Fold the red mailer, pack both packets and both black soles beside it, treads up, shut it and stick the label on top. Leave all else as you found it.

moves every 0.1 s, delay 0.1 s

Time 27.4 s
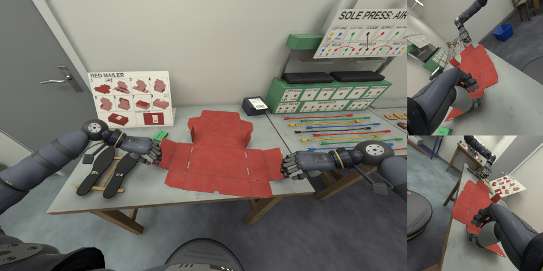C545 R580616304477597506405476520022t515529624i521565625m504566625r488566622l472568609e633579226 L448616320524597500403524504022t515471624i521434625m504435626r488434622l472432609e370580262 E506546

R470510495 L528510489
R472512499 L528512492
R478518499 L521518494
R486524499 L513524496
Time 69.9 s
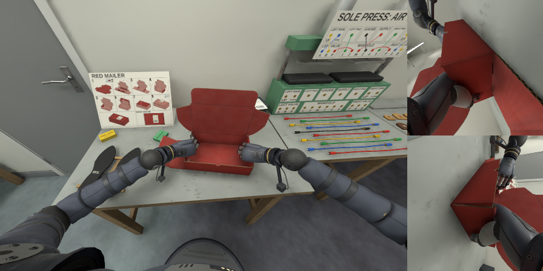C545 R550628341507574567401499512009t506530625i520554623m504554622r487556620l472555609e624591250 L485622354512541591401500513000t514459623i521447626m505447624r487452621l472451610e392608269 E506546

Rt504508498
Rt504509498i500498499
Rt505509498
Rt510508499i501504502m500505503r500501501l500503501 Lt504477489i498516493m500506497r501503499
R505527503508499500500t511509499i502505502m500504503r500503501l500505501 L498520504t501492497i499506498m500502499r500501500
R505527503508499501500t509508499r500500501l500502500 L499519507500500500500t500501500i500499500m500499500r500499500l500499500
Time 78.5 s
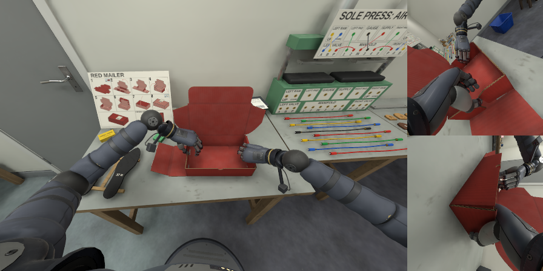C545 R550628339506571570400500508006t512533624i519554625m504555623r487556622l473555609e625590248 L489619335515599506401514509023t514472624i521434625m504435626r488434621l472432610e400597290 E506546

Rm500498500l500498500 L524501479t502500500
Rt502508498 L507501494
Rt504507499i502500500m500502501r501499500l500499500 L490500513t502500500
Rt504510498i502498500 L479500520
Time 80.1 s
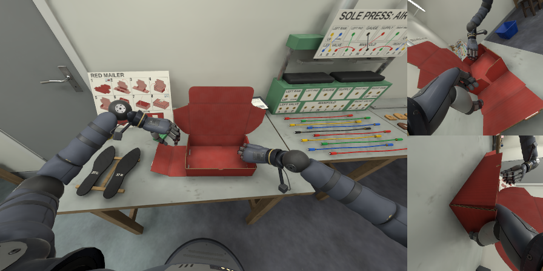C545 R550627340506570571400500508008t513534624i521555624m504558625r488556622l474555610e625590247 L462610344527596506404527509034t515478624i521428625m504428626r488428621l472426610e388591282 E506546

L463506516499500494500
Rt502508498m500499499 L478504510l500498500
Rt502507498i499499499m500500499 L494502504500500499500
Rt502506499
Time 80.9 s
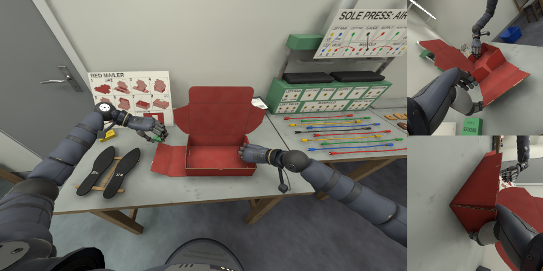C545 R550627340506570571400500508008t513533625i521555625m504558625r488556622l474555610e625590247 L448612350535593505407535508042t515482624i521424625m504424626r487424621l472422609e386591280 E506546

Ri500499500
Rt502505499
Rt502504499i501500500 L501501501
hold
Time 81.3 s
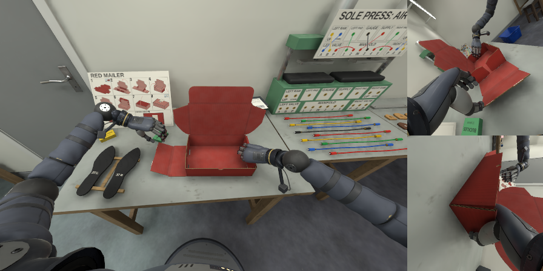C545 R550627340506570571400500508008t513534625i521555625m504558625r488556622l473555610e625590247 L448612350535593505407535508042t515482624i521424625m504424626r487424621l472422609e386591280 E506546

Rt502503499i500501500l500499499
L501506496500499500500
L499515488500497499500
Rt502506499i500499500 L498522482500495498500
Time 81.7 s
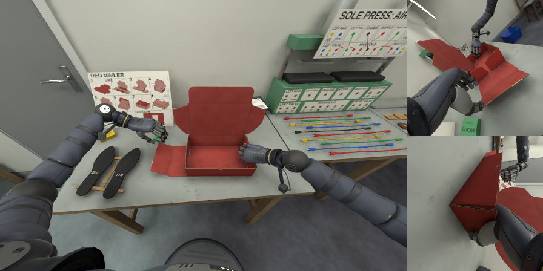C545 R550628340505570571400500508009t513533624i521556625m504558625r488556622l473555609e625589247 L448614348535593506407535507042t515482624i521424625m504424626r487424621l472422609e385591279 E506546

Rt502509498i500498499m500499499 L499525480500494498500e486504471
Ri500497499 L508521485499495497500t500501500e491503479
Rt502508498i500498499 L520513492499498497500e501508492
Rt502507498i500499500 L525500498500499496500t500502500i500498500m500498500r500498500l500498500e506508501
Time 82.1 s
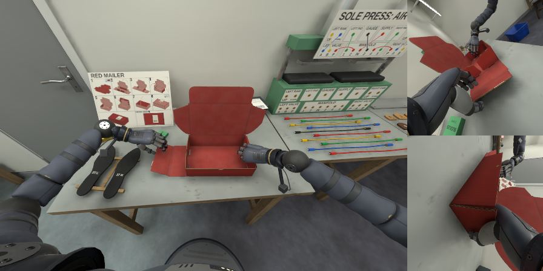C545 R550628340506570571400500508007t513534624i521555625m504557624r488556622l473555609e625590248 L450623341538592508408539500042t515482624i521424625m504424626r487424621l472422609e381594269 E506546

L523482501
Rl499500500 L519471502500500497500t501503500i500497500m500497500r500497500l500497500
L520469502500500497500
L522471502500500497500t501503500i500497500m500497500r500498500l500498500
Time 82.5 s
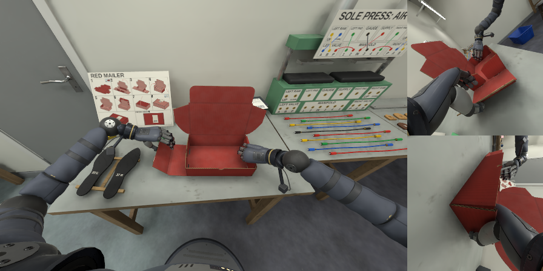C545 R550628340505570571400500508007t513534624i521555625m504557624r488556622l473555609e625590247 L459615341543590508410543500049t515486625i521422625m504422626r487421621l472419610e382595271 E506546

Rl500499500 L524473501500500496500i500498500
L527476501500500494500t500501499i500498500m500498499r500498500l500498500
Rt502506499 L529479501500500494500r500498500
L532483501500500494500t500498500i500498500m500498500r500498500l500498500
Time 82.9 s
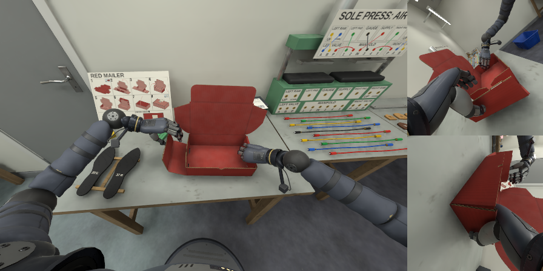C545 R550628340505570571400499507007t513534624i521555625m504557624r488556622l473555609e625589247 L469603341548587508413549500057t515491624i521419625m504419625r487419621l472417610e385595276 E506546

L534487502500500494500m500499500
Rt502506498 L536492502500500493500t500496500i500499500
Rt502505499m500501501 L537496502500500493500t500496500
Rt502504499i500500499l501499500 L537502501500500493500t500496500
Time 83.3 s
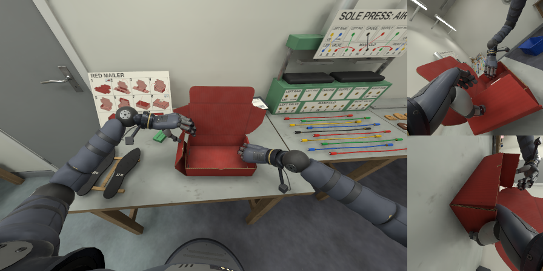C545 R550628340505570571400500508008t513534625i521555625m504557624r488556622l473555609e625589247 L484598341556582508417556500057t515490624i521418625m504418625r487418621l472415610e392598281 E506546

L536506501500500492500e520514505
L527513501500500492500t500497500
Rt502506498l499499500 L513520501500500492500
Rt502508498i500498500m500499499 L503524501500500492500
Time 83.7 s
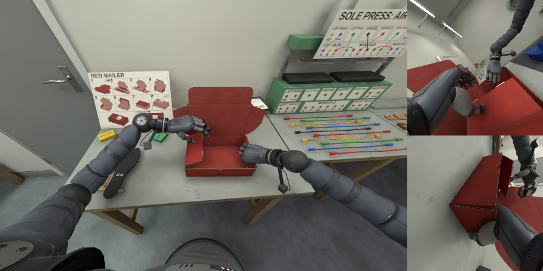C545 R550628340506570571400500508009t513533625i521555624m504558625r488556622l473555610e625590247 L497601341565576508424565500055t515488624i521418625m504418625r487418621l472415610e401604283 E506546

Rt502509498r500498499 L497525502500499493500t501499501
Rt502511497i500497499m500498499 L495512501500499494500t501501501
L495489501500500496500t500503501
Rt502509497 L486479501t500506500
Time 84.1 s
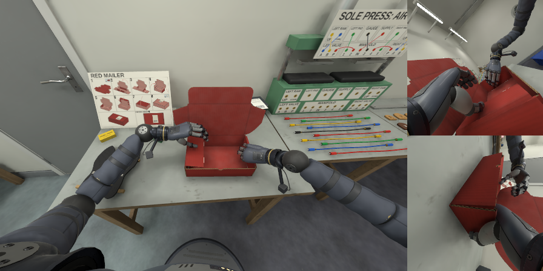C545 R550628340506570571400500508007t513534624i521554624m504557624r488556622l473555610e625590248 L496606341572569509431572500050t515483624i521418625m504418625r487418621l472415610e403611277 E506546

Ri499499500m500501500 L469484502500500499500t500506500
Rt502508498l500499499 L456494501
Rt503509498i500498500 L452499501t500505500
Rt503510497 L452502501499500502500e476488486
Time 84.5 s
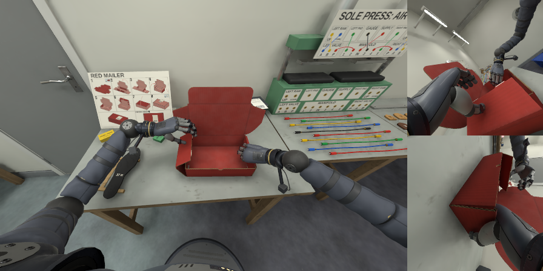C545 R550628340506570571400500508007t513534624i521554625m504557624r487556622l473555609e625590248 L482600341573568509432573500055t515488625i521418625m504418625r487418621l472415610e397608274 E506546

Ri500498499m500499500 L452505501499501503500t500503500e477486487
Rt502509498 L451507501500501503500t500501500e480487487
Rt502508498 L451508501500500503500t500498500
L463507501500500503500
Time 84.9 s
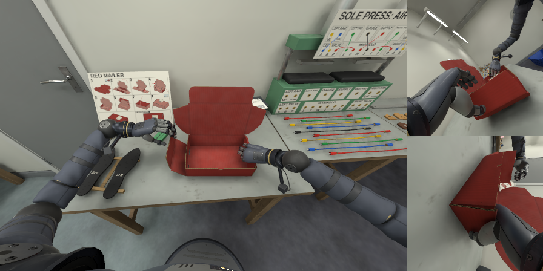C545 R550628340506570571400500508007t513534624i521555625m504557624r487556622l473555609e625590247 L461602341571570508430571500058t515491625i521418625m504418625r487418621l472415610e388603269 E506546

Rt502508498m500501500r500499500 L482504501
Ri500499500 L497501501
Rt502507498
Rr500498499
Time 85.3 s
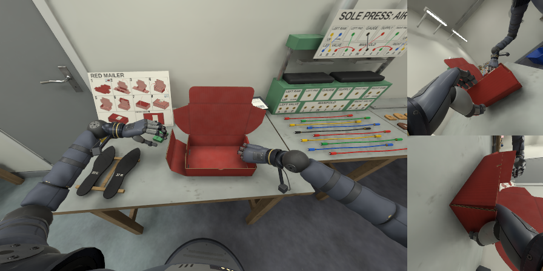C545 R550628340506570571400500508007t513534624i521555625m504557624r487556622l473555609e625590247 L454603341569571508428570500056t515489625i521418625m504418625r487418621l472415610e385601266 E506546

Ri500498499 L501507501500500502500
L503518501500500504500
Rt502508498 L505525501499500506500
Rt502509497i500498499m500499500l499500500 L507527500499500506500
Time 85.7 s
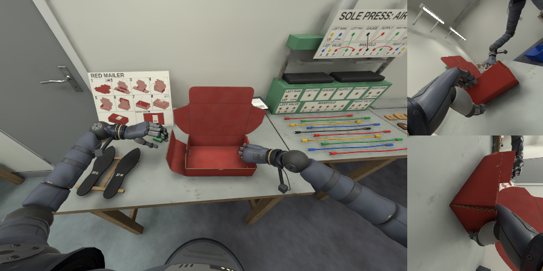C545 R550628340506570571400500508007t513534624i521554624m504557624r487556622l473555609e625590247 L454608341567574508426567500056t515489625i521418625m504418625r487418621l472415610e385601266 E506546

Rt502510497i500497499 L512518500500500502500
L521502501500500495500
Rt502511497l500499500 L529491502500500491500
L533489502500500490500e514512504
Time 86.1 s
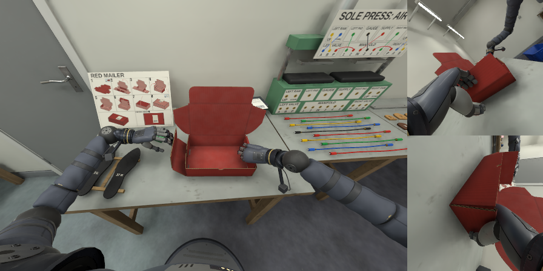C545 R550628340506570571400500508007t513534624i521554624m504557624r487556622l472555609e625590247 L461612341568573508427568500056t515489625i521418625m504418625r487418621l472415610e388604266 E506546

L535493501500500491500
Rt502510497 L535497501500500494500
L536501501500500499500
Rt502509498 L536504502500500504500
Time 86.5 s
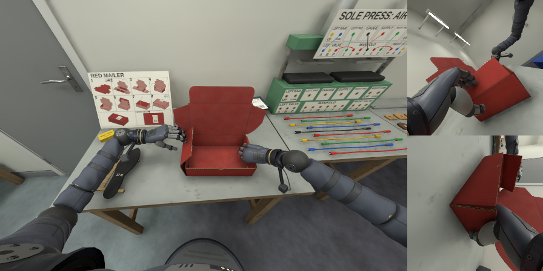C545 R550628340506570571400500508006t513534624i521554625m504557624r487556622l472555609e625590247 L476609341575566508434575500056t515489625i521418625m504418625r487418621l472415610e395610268 E506546

L528504502500499505500
L514502502
Rt502509498 L504502501500500501500
Rt502508498i499498499m500501500
